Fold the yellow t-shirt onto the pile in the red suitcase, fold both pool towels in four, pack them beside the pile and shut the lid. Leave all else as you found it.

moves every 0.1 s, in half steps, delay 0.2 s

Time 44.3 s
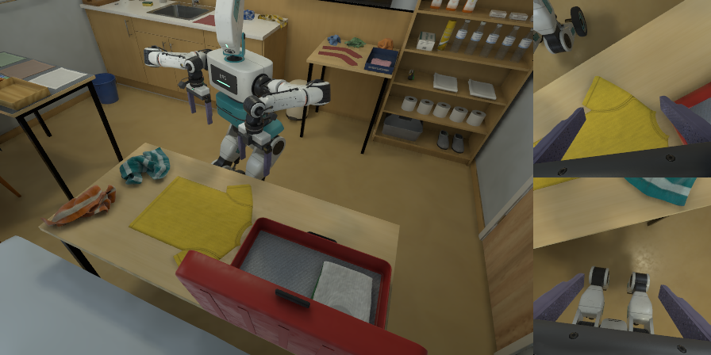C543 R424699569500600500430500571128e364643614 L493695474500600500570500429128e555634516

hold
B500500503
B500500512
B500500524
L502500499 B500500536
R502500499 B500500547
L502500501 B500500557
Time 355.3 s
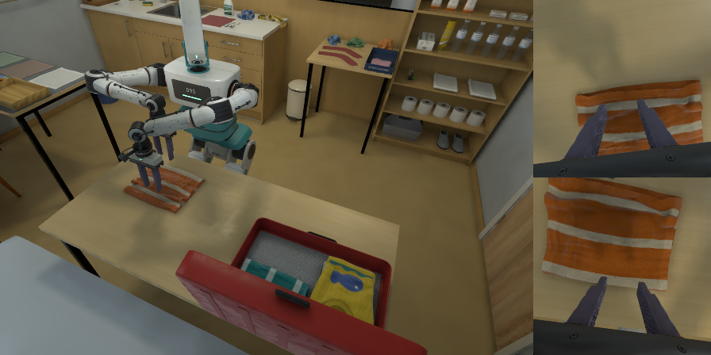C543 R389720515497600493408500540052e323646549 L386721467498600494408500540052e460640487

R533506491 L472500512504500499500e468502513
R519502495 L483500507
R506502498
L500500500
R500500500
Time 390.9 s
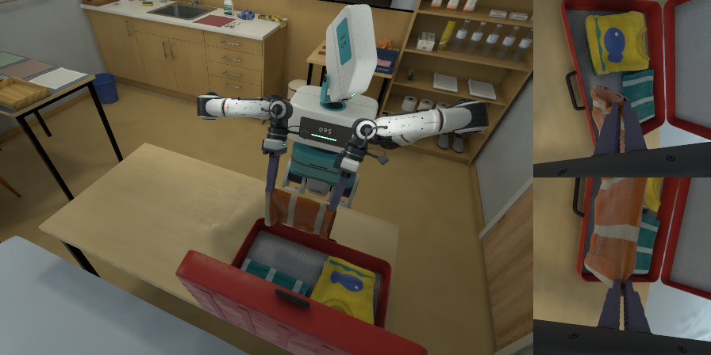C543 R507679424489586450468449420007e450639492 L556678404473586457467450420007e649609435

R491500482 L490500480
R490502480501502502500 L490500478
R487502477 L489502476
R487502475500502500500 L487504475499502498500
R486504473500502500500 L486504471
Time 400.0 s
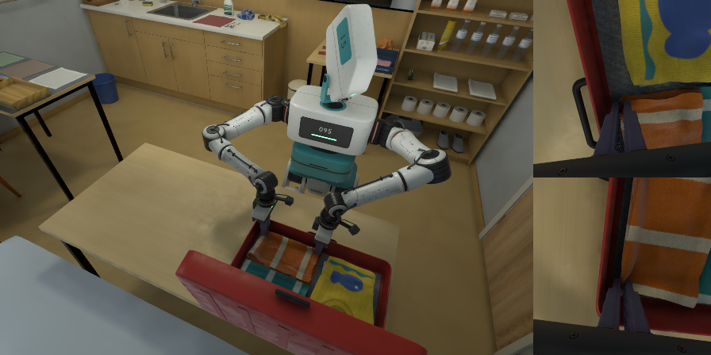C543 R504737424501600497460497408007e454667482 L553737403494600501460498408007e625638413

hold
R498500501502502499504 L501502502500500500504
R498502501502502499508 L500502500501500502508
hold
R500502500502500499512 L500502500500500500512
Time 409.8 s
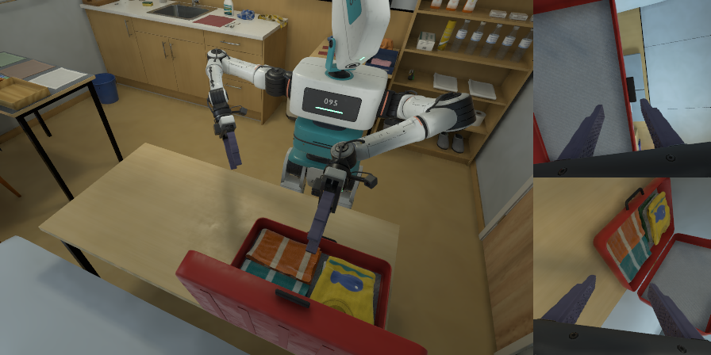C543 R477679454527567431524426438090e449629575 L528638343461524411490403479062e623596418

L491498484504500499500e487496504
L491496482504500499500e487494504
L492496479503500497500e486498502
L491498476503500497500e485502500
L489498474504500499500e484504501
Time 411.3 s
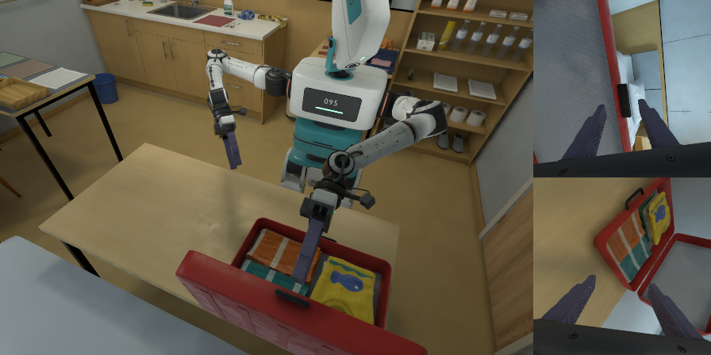C543 R477679454527567431524426438090e449629575 L519637321463538415485407465055e607602418

L489508476500500500496
L490510480
L493510481
L493512483
L494508485
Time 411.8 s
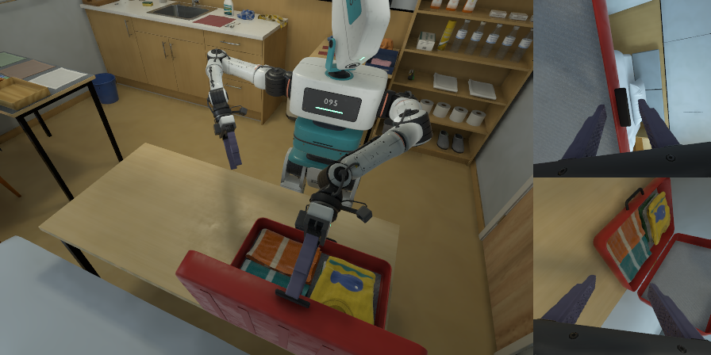C543 R477679454527567431524426438090e449629575 L516639314463538415484408465055e600608417

L495508489
L497506490
L498506492
L496504495
hold
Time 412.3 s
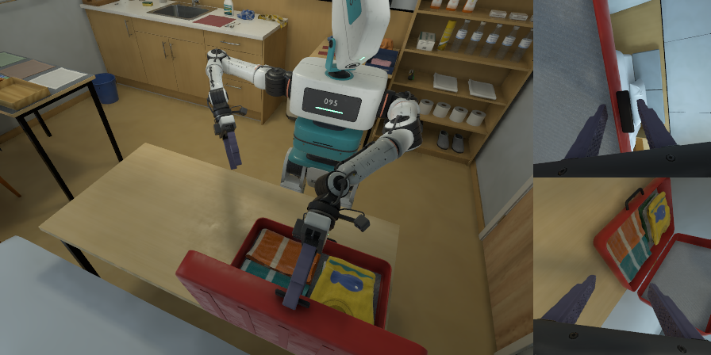C543 R477679454527567431524426438090e449629575 L514642311463538415484408465051e596613418

hold
hold
L502500499500500500494
hold
L500500500
L500500500500500500495
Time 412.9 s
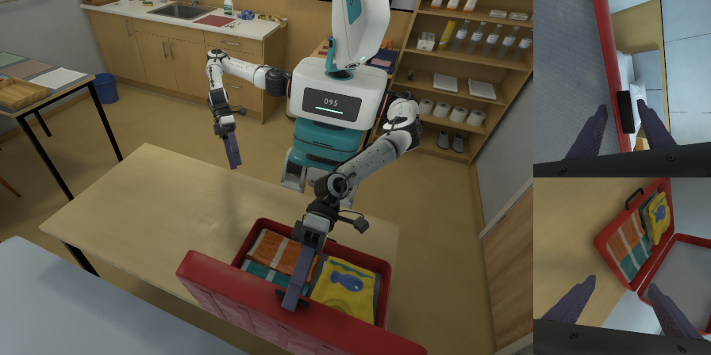C543 R477679454527567431524426438090e449629575 L514642310463538415484408465051e595614418

hold
hold
L500500500500498500494
hold
L498502501500500500496
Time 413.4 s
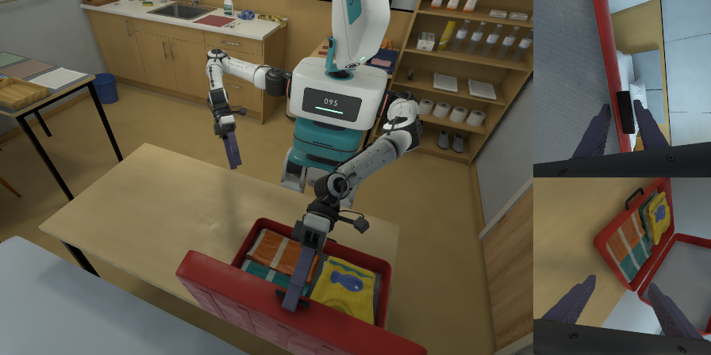C543 R477679454527567431524426438090e449629575 L514642310463538415485408465034e595614418

hold
L500504500500500500494
hold
L500506500500500500494
hold
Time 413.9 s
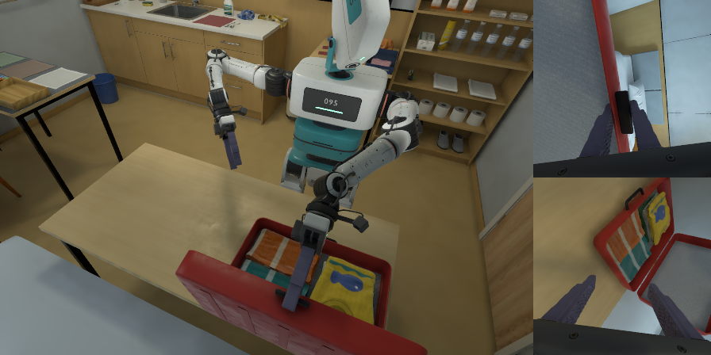C543 R477679454527567431524426438090e449629575 L514641310463537415485407466028e594614418

hold
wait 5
L501506504
L502506508502502499500
L505506511
L506506515
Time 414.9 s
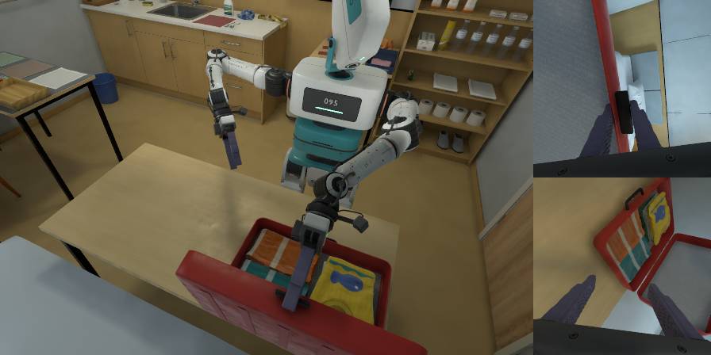C543 R477679454527567431524426438090e449629575 L514641310463537415485407466028e595614418

L506506515e515480500
L506506513501500498500
L506506515
L506506515
L506506515
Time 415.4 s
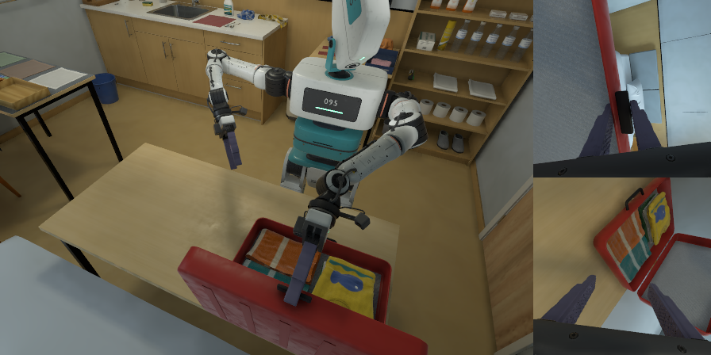C543 R477679454527567431524426438090e449629575 L515641312462536415486407467029e598610418

L506506513501500498500
L506506513
L506506515e518496497
L506506515
L506506513501500498500
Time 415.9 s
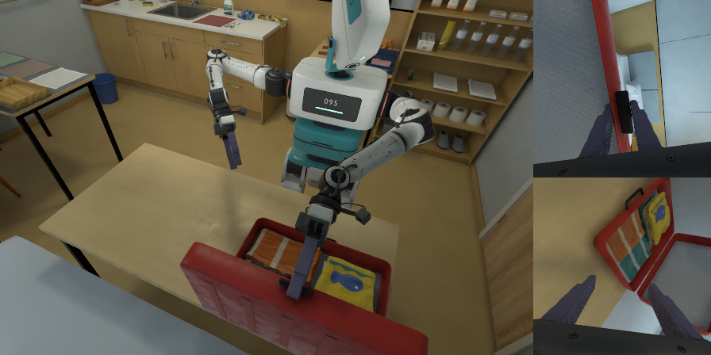C543 R477679454527567431524426438090e449629575 L516640315462535414486406468029e602607417

L506506513501500498504
L506506513
L505506509
hold
hold
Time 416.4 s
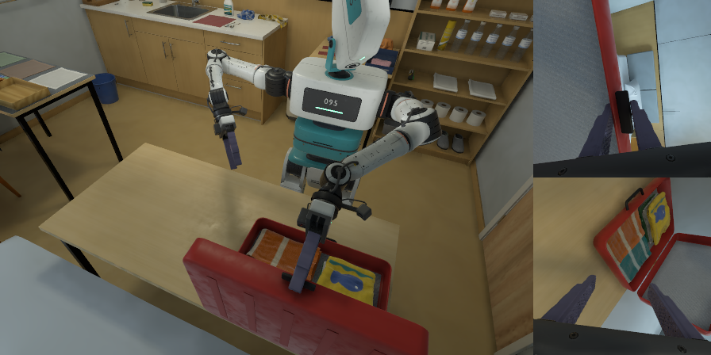C543 R477679454527567431524426438090e449629575 L517640318462534414487406469029e605606417

hold
hold
L509506516501500498500
L515504531499500498500
L516504535499502498500
L516506533499500498500
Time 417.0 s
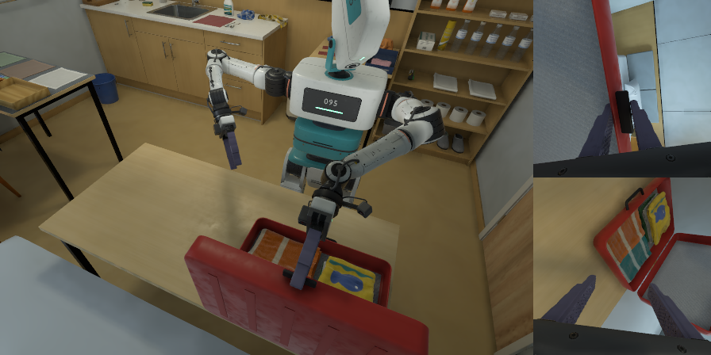C543 R477679454527567431524426438090e449629575 L518640321462533413487406470030e607605417

L516506535499500498500
L519506536499500498500
L519508536499500498504
L519508536499500498500
L519508536499500498500
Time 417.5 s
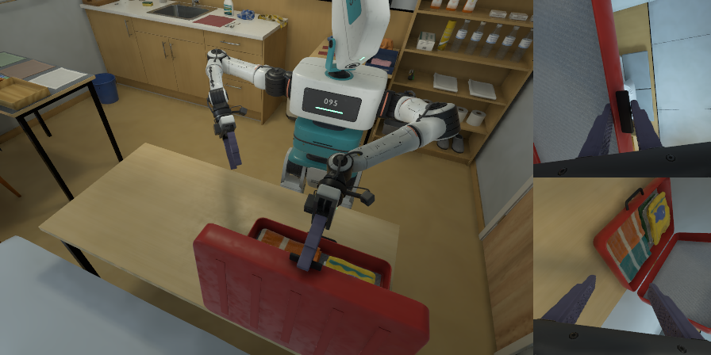C543 R477679454527567431524426438090e449629575 L522639329461529413488404473030e615602416

L519510538499500498500
L522510540499500498500
L521512538499498498500
L521512536499498498504
L521512536499500498500
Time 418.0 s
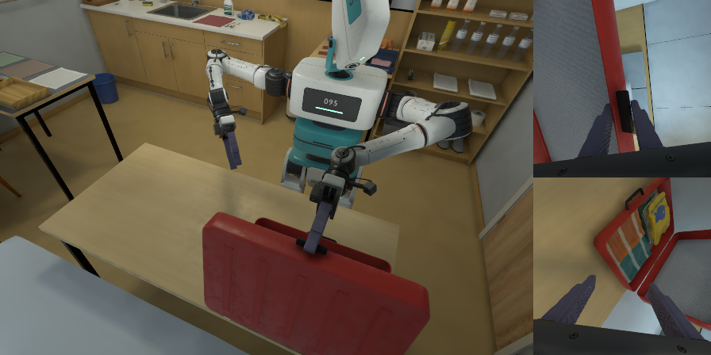C543 R477679454527567431524426438090e449629575 L527640340460525412490403477031e623601416

L521512536498500499500e516492504
L520514534498498499500
L519514530499498498500
L516512527499498498500
L515512523
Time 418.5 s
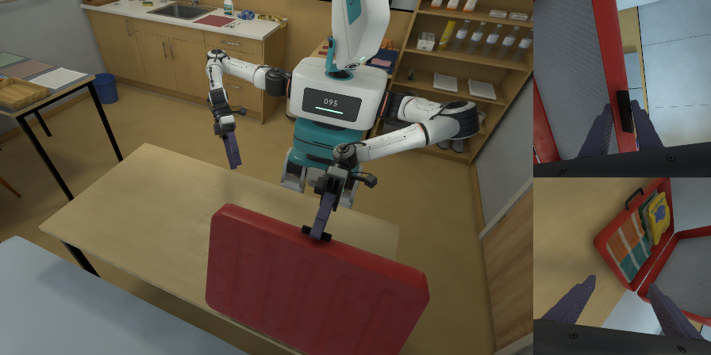C543 R477679454527567431524426438090e449629575 L531642350460521411492402481032e627601416

L514512521499498498500
L514510519
L513510515
L511508509499500498500
L508506508499500498504
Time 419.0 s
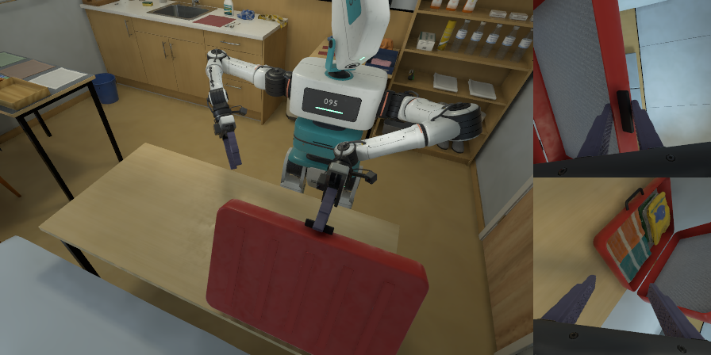C543 R477679454527567431524426438090e449629575 L534644356460519410493402483032e630602416

L507506504
L507504502501498498500
L507504502
L506504500
hold
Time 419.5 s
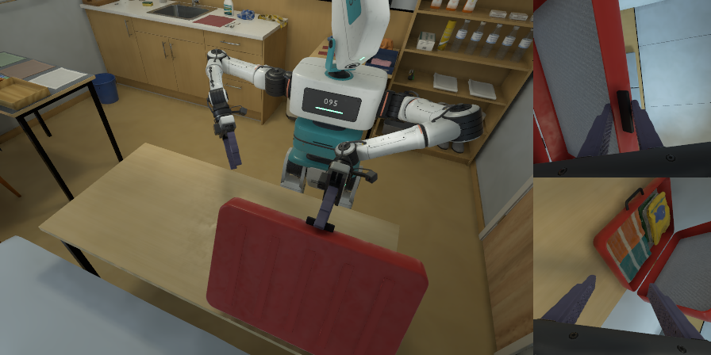C543 R477679454527567431524426438090e449629575 L535645359459518410493402484032e630602416

hold
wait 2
L508502498501496498510
L510500497501496498515
L504496505501498498500e497486505
L503496510503500497507
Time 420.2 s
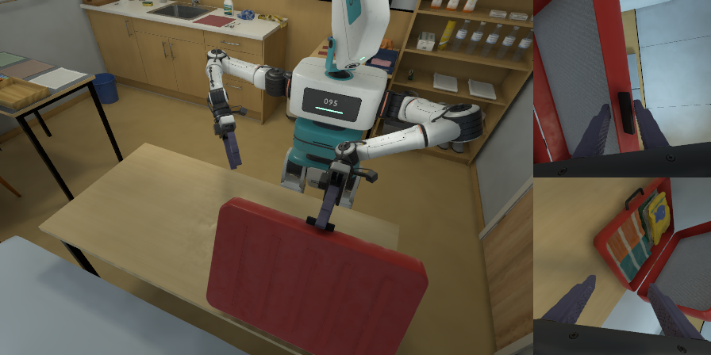C543 R477679454527567431524426438090e449629575 L536646358461518410493402483042e630602416

R500500500 L504500513504500499500
L506502515504500499507
L507504517506500498500
L508506521506500498507
L508510523505500496500
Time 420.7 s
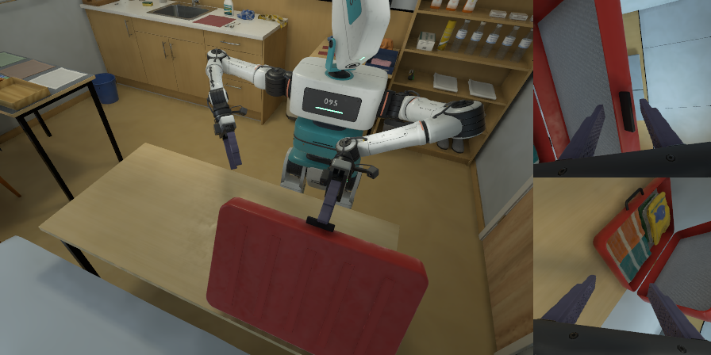C543 R477679454527567431524426438090e449629575 L537645361462521410491402481061e631600417

L511512524507500496507
L511514526508500498500
L511516526508500498508
L511520526509500495500e502490506
L510520526507500496507
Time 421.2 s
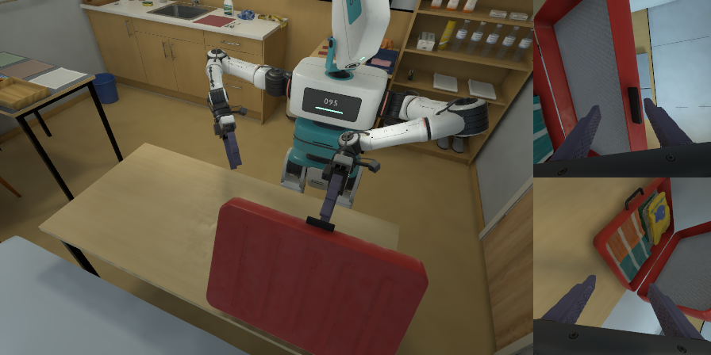C543 R477678454527567431524426438090e449629575 L540648368462528412489404475075e633599417

L510522526507500496500
L511524524509500495500
L510524520508498498500
L508524521508498498500
L507524519507500496500
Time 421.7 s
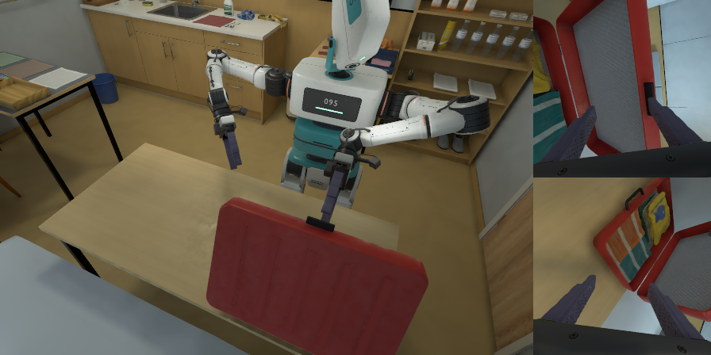C543 R477678454527567431524426438090e449629575 L542653374463535414486406468089e634598418

L507522517505500496500
L508522514506500498500
L505518511
L505514509504500499500
L503514510
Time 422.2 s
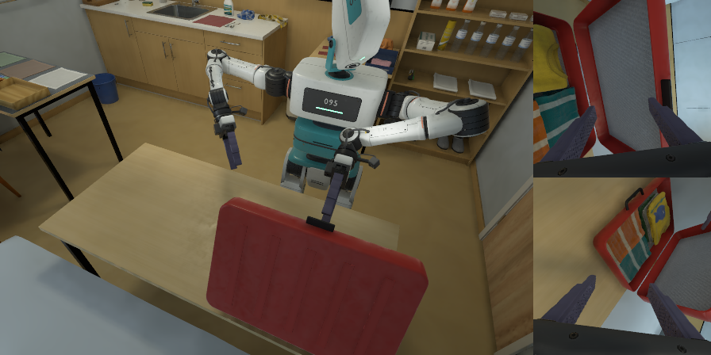C543 R477678454527567431524426438090e449629575 L545660379465541416483409462089e634599417

L502512508504500499500
L502510506
hold
L501502502
hold
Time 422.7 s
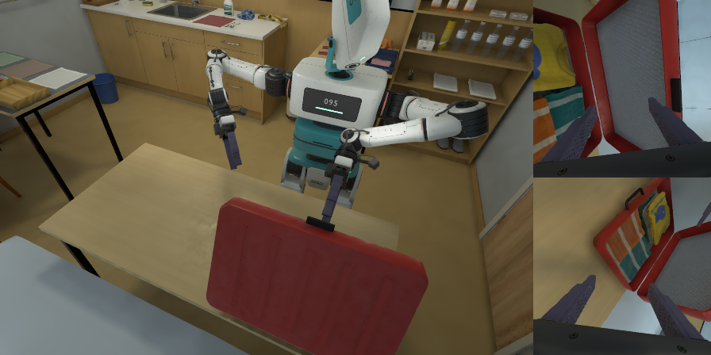C543 R477678454527567431524426438090e449629575 L546663382465544417483410459089e634601417

hold
L500492500501500498500
L500486500505500496500
L500482500506500498500e509480510
L500482500506500498500
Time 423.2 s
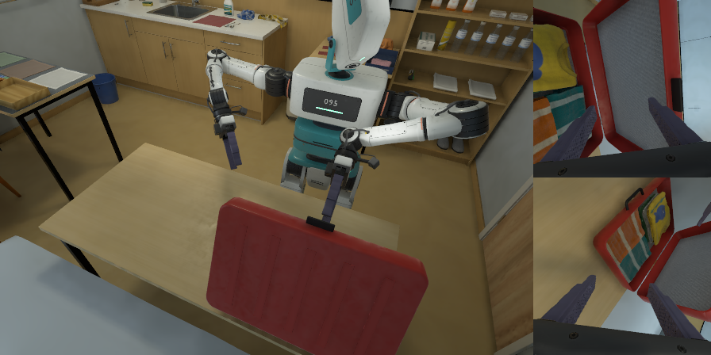C543 R477679454527567431524426438090e449629575 L546663382465545418481411458089e634600417

L499480498505500496500
L498478499507500496500
L499476498508500498500
L498476501508500498500
L498474499509500495500
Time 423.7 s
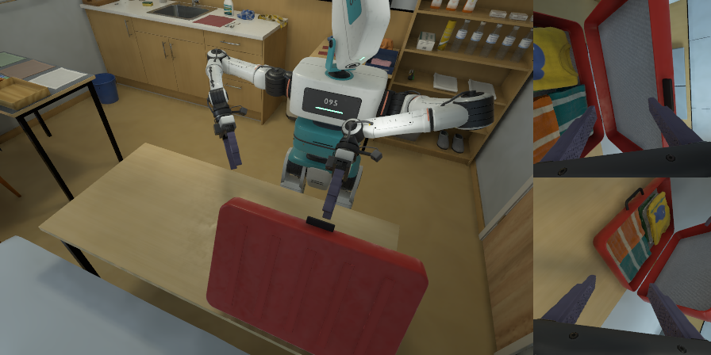C543 R477679454527567431524426438090e449629575 L545657382467552421479414453089e636595419

L498472499511502495500
L497470497511502495500
L499470496511500495500
L496472495513500494500e501482512
L496472493515500494500e499484511
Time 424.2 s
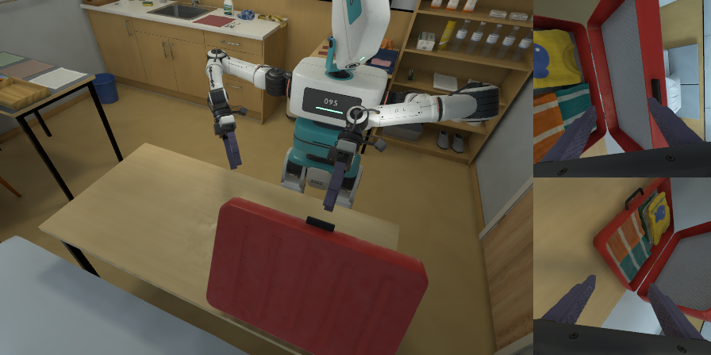C543 R477678454527567431524426438090e449629575 L545651381468559426476419446089e639591422

L495470489515500494500e494488508
L494472485517500493500
L489472476517500493500
L484472467519500493500
L481474462519500493500
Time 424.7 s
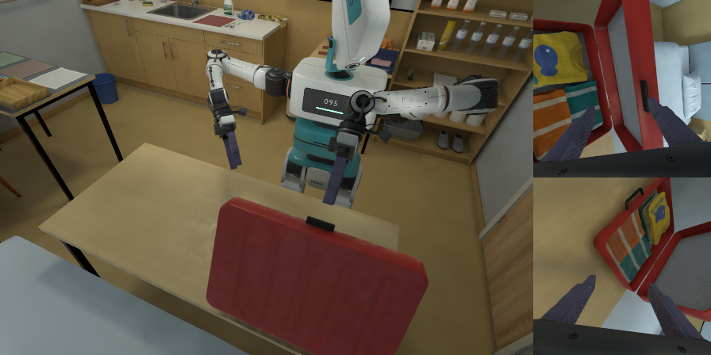C543 R477678454527567431524426438090e449630575 L544642378473572437470431434089e637588425

L482478457518500491503
L484482459518500491500
L485490463517500493500
L487500468512500497500
L491510476507498496500
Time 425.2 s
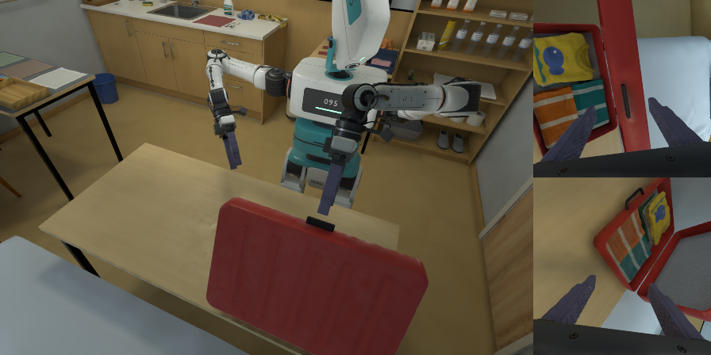C543 R477678454527567431524426438090e449630575 L539636368479585452465447422091e625589423

L493516481505498496500
L493518483
L494520485500500500500e493506498
L496518487
L495516489
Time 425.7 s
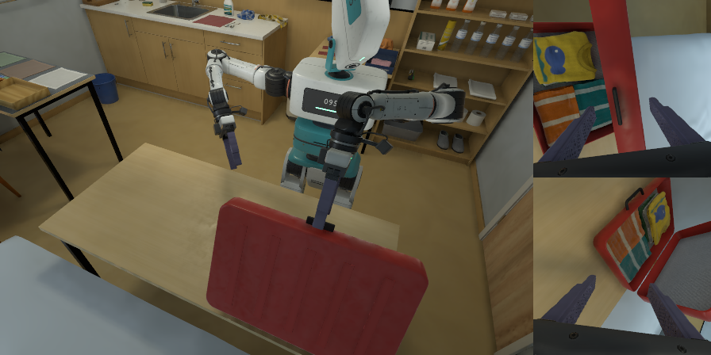C543 R477679454527567431524426438090e449630575 L536639362482589457464454419092e616593421

L495518491
L497518490
L498516492
L498514494
L499514496
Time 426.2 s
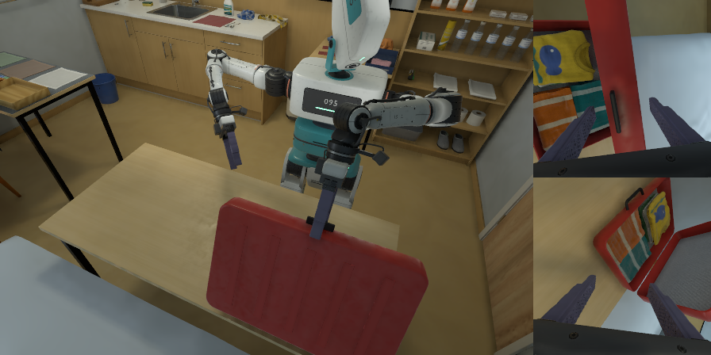C543 R477679454527567431524426438090e449629575 L535644359482588457464453419092e615595420

L499514496
L499512496
L499510498
L499510498
hold
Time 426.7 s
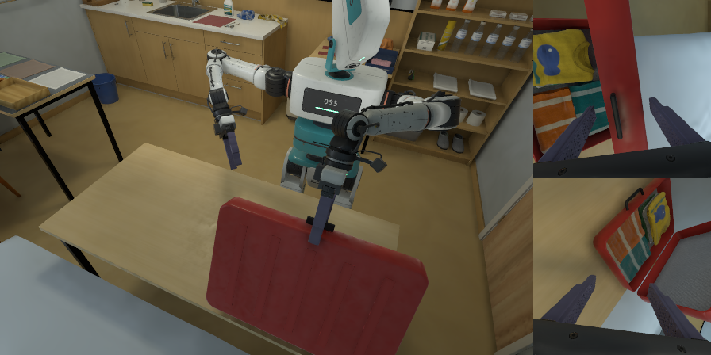C543 R477679454527567431524426438090e449629575 L535648358482588457464453419092e615597419

L500502500
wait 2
L501504504
L503508510501500502500
L505506511
L506504513
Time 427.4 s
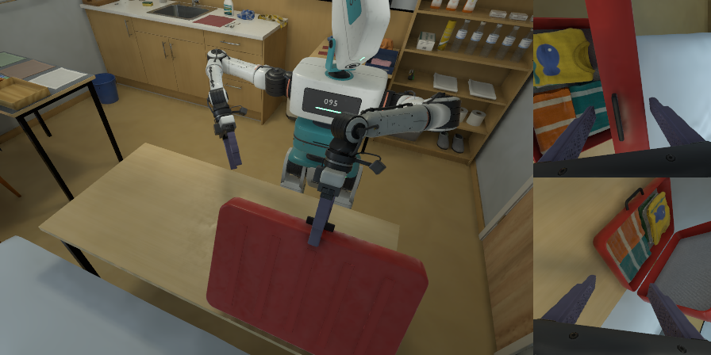C543 R477678454527567431524426438090e449629575 L535649358482588457464453419092e615597418

L506504515
L506504515
L506506515e511490503
L507508517
L508508521
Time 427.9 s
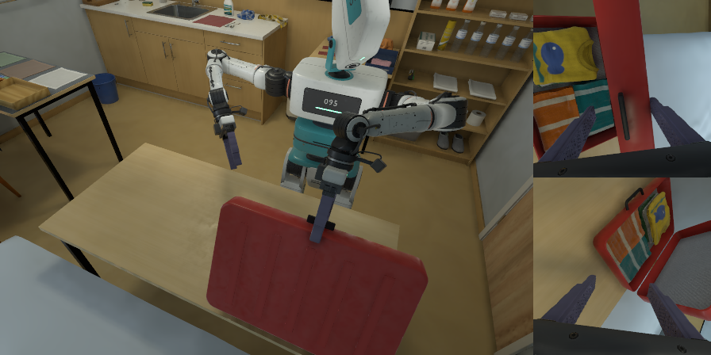C543 R477678454527567431524426438090e449629575 L536651362481588457465453419093e619597418

L510510522
L511510524
L511512524
L511512526
L513516530502500499497
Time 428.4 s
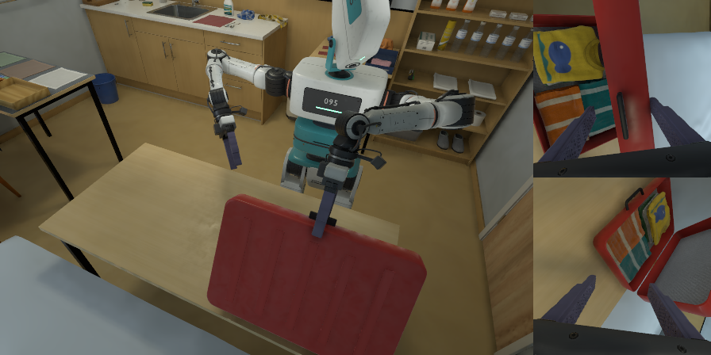C543 R477679454527567431524426438090e449629575 L539653368481588457465453419092e623595419

L515518531
L515518531
L514520534e518494505
L514522535e516492506
L514524535
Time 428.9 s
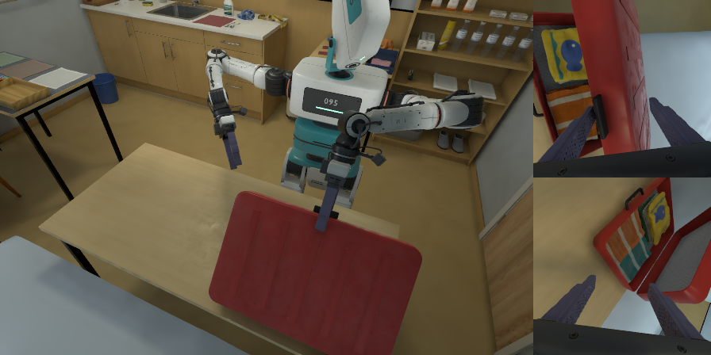C543 R477679454527567431524426438090e449629575 L542658376481588457465453419093e629595419

L516526535498500501495
L516528535
L516530535498500501495
L514532535496500501500
L514534534496500501495
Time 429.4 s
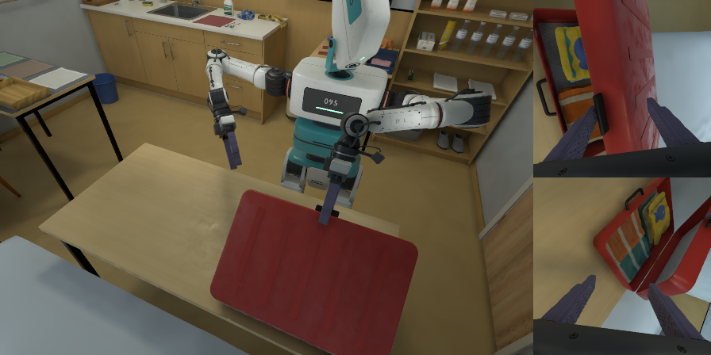C543 R477678454527567431524426438090e449629575 L547664385481588456465452420085e634595420

L514536529494500502500
L512538528492500502495e506500500
L511538526491500505500
L511538526491500505500
L511540526490500503500
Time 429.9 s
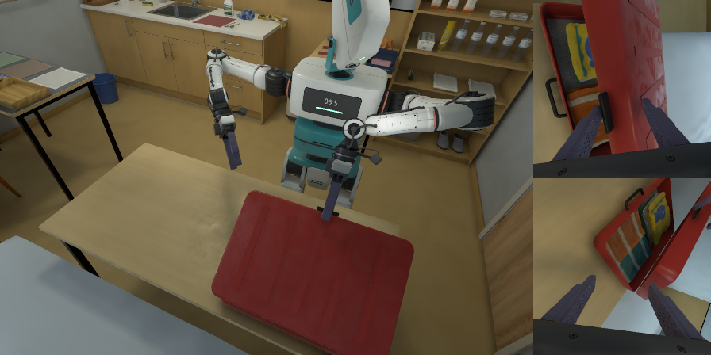C543 R477679454527567431524426438090e449629575 L551674394479585451466447422070e636596419

L511542524488500503497
L508542523489500505500
L507540519489500505500
L507538517489500505500
L507538517490500503500
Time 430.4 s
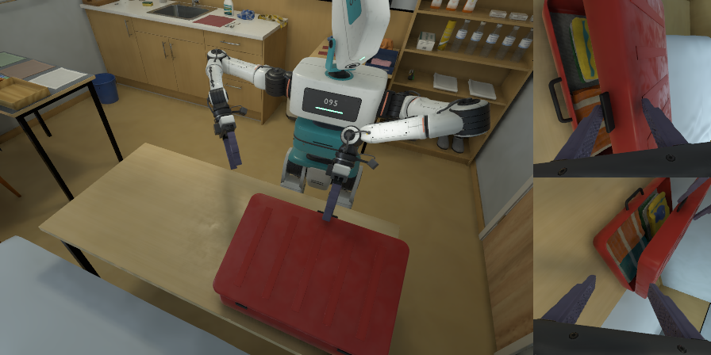C543 R477678454527567431524426438090e449629575 L553685401475578443469437428068e634600417

L506536515490500503500
L506534513491500505500e472526489
L505532511491502505500
L505530509490500503500
L504528507490500503500
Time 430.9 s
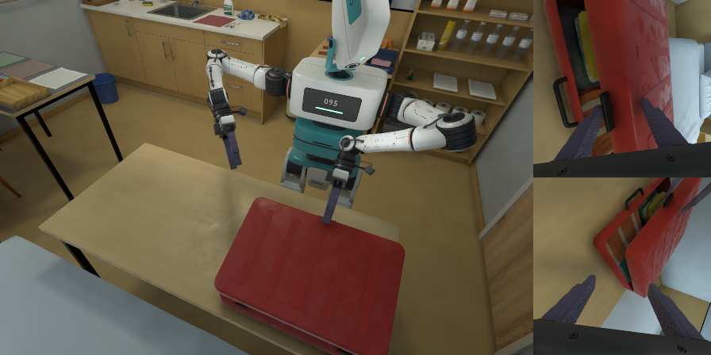C543 R477678454527567431524426438090e449629575 L555695405472571436472430434068e627608413

L504524507491500505500
L504522505493500504500
L501522504494500502500e488538495
L501518504492500502500e494542493
L501516504492500502500e496538493
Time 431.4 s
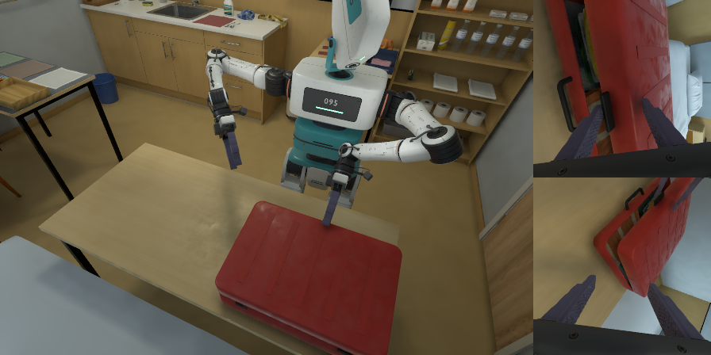C543 R477679454527567431524426438090e449629575 L556702407469564430475423441068e621617411

L501516504494500502500e495530495
L501514502496500501500
L501514502496500501500
L501512502496500501500
L501508502496500501500
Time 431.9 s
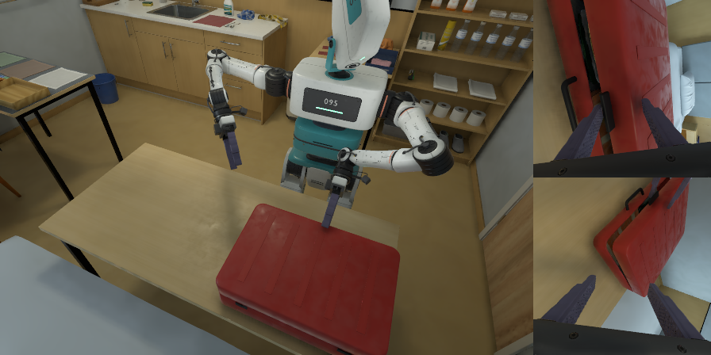C543 R477679454527567431524426438090e449629575 L557708409468559426476419446068e619627410

hold
hold
hold
L500502500
L501506498499500502500
L502508499
